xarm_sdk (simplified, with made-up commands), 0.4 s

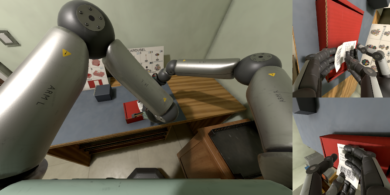R 560 29 96, -18 59 -79, 22 -76 -61, 18, tips 0 -19 145, 23 16 146, 0 17 146, -23 16 146. L 494 3 100, 62 19 -76, 73 21 65, 23, tips 0 20 145, 23 -19 146, 0 -21 147, -23 -18 147. Base. Head 0 48. Camera 134 -1 611, 67 0 -75, 0 -100 0
right.set_servo_cartesian([559.9, 29.1, 96.1, -142.3, 0.2, 16.6])
right.set_gripper_position(121)
right.move_thumb(0.0, -19.0, 144.6)
right.move_index(23.0, 15.5, 145.5)
right.move_middle(0.0, 16.6, 145.8)
right.move_ring(-23.0, 16.2, 145.8)
left.set_servo_cartesian([494.1, 2.9, 100.0, 139.4, -0.3, 106.5])
left.set_gripper_position(157)
left.move_thumb(0.0, 20.4, 145.2)
left.move_index(23.0, -18.5, 146.1)
left.move_middle(0.0, -20.6, 146.6)
left.move_ring(-23.0, -18.4, 146.8)
base.move(0.0, 0.0, 0.0)
head.move(0.0, 48.0)

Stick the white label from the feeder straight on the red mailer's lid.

right.set_servo_cartesian([559.9, 28.3, 87.7, -142.2, 0.4, 16.6])
right.set_gripper_position(184)
right.move_thumb(0.0, -19.9, 144.6)
right.move_index(23.0, 28.0, 149.6)
right.move_middle(0.0, 25.1, 148.5)
right.move_ring(-23.0, 31.1, 149.4)
left.set_servo_cartesian([464.0, 11.0, 122.3, 146.4, -0.2, 106.5])
left.set_gripper_position(160)
left.move_thumb(0.0, 20.2, 145.4)
left.move_index(23.0, -18.6, 146.1)
left.move_middle(0.0, -20.9, 145.6)
left.move_ring(-23.0, -18.7, 146.9)
base.move(-0.1, -0.1, 0.0)
